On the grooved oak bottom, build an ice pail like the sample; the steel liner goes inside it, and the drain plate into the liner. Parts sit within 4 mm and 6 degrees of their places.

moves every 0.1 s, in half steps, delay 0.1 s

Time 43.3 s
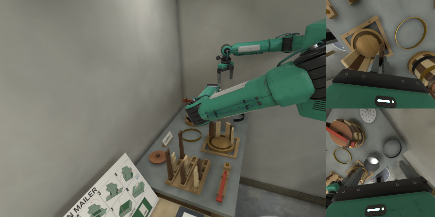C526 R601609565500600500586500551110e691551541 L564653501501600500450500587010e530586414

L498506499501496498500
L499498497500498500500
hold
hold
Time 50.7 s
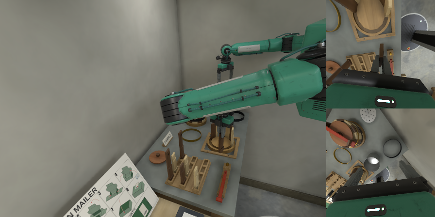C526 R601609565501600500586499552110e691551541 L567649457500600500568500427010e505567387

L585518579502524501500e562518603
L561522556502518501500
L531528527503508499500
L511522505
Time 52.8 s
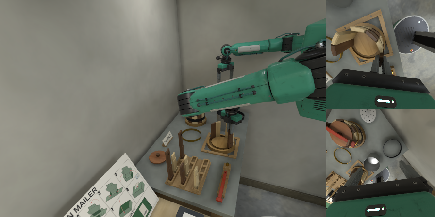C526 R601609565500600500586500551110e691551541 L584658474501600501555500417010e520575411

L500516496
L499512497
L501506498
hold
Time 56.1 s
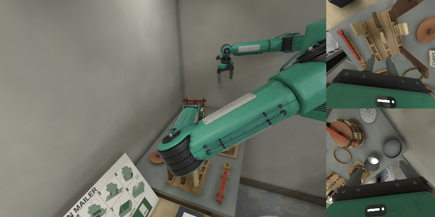C526 R600609565501600500586499551110e691551541 L519649432501600501435500576034e504576340

L463508472499440502500
L480520486500468500500
L492516494500486500500
L499506497
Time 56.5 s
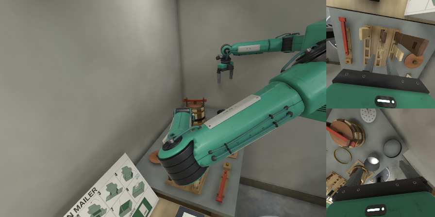C526 R600609565501600500586499551110e691551541 L512651428501600501411500546034e505576336

hold
hold
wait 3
L504500500
hold
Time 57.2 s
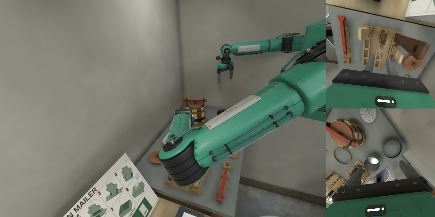C526 R600609565501600500586499552110e691551541 L512652427500600500411500545034e505577336

L503498499
hold
hold
L500518500
L500538500
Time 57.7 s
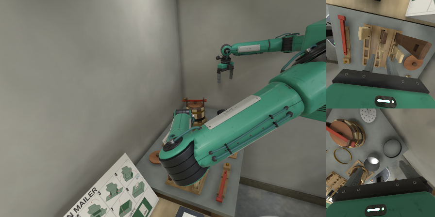C526 R600609565501600500586499551110e691551541 L512653428500600501411500545034e505577336

L502544501
L500538500499500502466
L501522498
L501506498502500501500
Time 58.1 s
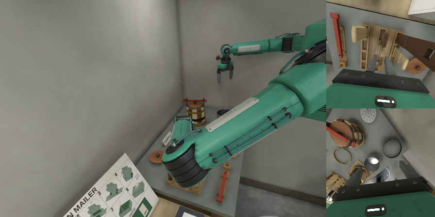C526 R600609565501600500586499551110e691551541 L512662428500600500411500545013e507581338

hold
L503496499
L503470499
L503440504500504500500
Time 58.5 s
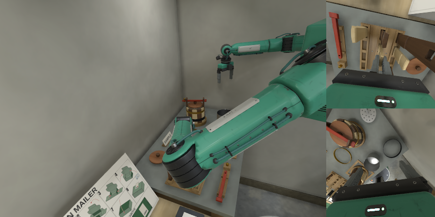C526 R600609565501600500586499551110e691551541 L512661428500600500411500545010e507581338

L513420518500526500500
L529420535500552500500e483474538
L540448554500572500500e485486560
L546482564498584499500e491502574
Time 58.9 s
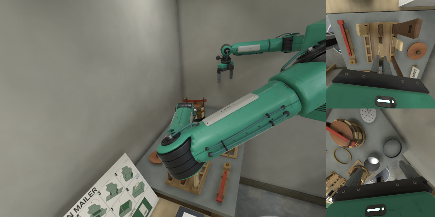C526 R600609565501600500586499551110e691551541 L516645434499600501426499568010e504576340

L547500567498590499500e498508580
L547504567500592500500e502508580
L548506565503592499500e504506581
L550508564503592499500e507504580
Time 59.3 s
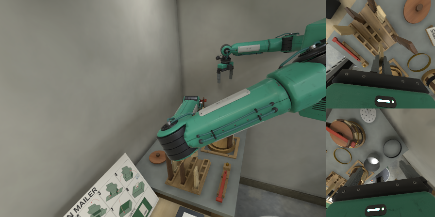C526 R600609565501600500586499552110e691550541 L526646449500600500487500599010e503577357

L549506563502590501500e510500581
L548506565502590501500
L547508567500592500500
L545506566500592500500
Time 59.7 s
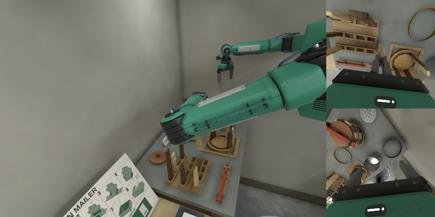C526 R601609565501600500586499551110e691550541 L537648464500600501554499584010e505577374

L548506565501592498500
L549506563501592498500
L548506565502592501500
L548506565502592501500
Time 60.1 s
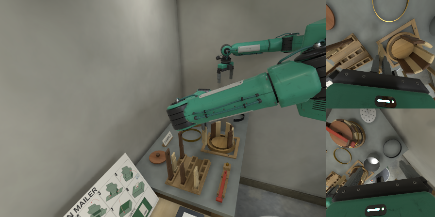C526 R601609565501600500586499551110e691550541 L547650479501600500596499529010e510576392

L546508564502592501500
L542510559503584499500
L529520540501558498500
L515524519500532500500
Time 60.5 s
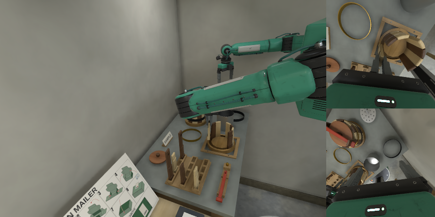C526 R601609565500600500586500551110e691550541 L557653493501600501594499465010e518574408

L506518505502514501500
L501506498502506501500
hold
hold
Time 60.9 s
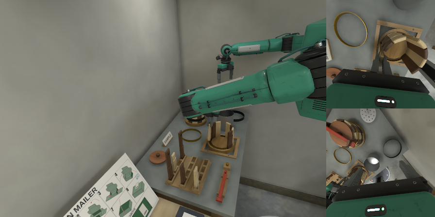C526 R601609565501600500586499552110e691550541 L558656495500600501589500455010e521575412

hold
L508498502501500498500
L513500502
L509506500
L504512497
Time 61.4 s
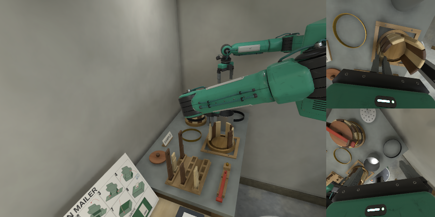C526 R601609565501600500586500551110e691550541 L560656496501600501589499455010e522576412

L500516496
L497518496
L499516497
L500512496
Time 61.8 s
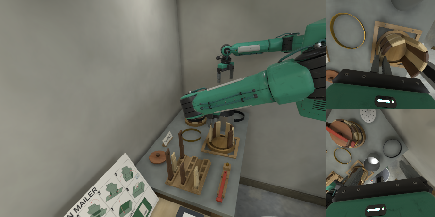C526 R601609565501600500586500551110e691550541 L560660496501600501589499455010e523578413

hold
hold
L499500497500502500524
hold
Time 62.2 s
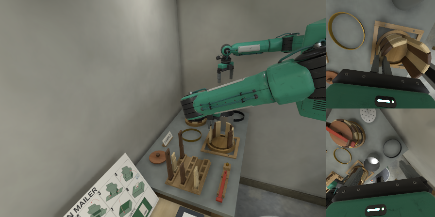C526 R601609565500600500586500551110e691550541 L560662496501600501589500455010e524578413

hold
hold
L500494496
L499470488
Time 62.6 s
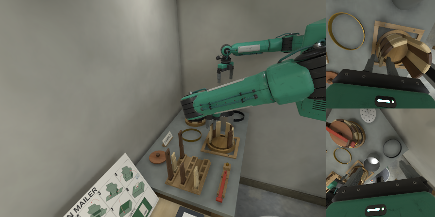C526 R601609565501600500586500552110e691550541 L560662496501600501589499454034e524579413

L490448475
L473452434
L457470395500498500500
L446482373
